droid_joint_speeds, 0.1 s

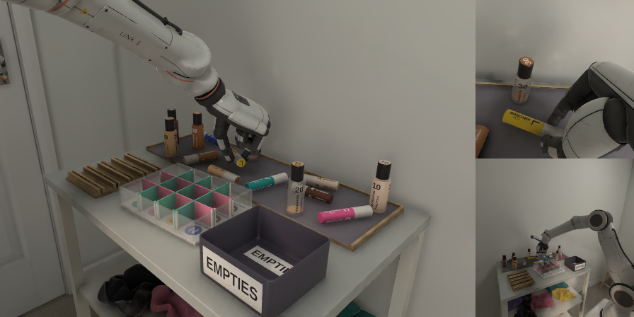R joints -10 22 95 -40 33 63, 770 95 857, 16 23 -96, 83 -55 1, 5, tips 21 48 176, 23 84 178, 9 63 90, -14 59 81, -31 59 73. Torso joints 348. Base. Camera 115 -455 1200, 71 60 -38, 65 -76 1

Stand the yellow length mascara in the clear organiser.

[-0.21, -0.07, -0.19, -0.47, 0.99, -0.40, 1.00, 0.000, 0.000, 0.000, 0.000, 0.000, 0.000, 0.000, 0.000, 0.000, 0.000, 0.000, 0.000, 0.000, 0.000, 0.000, 0.000, 0.000, 0.000, 0.00]
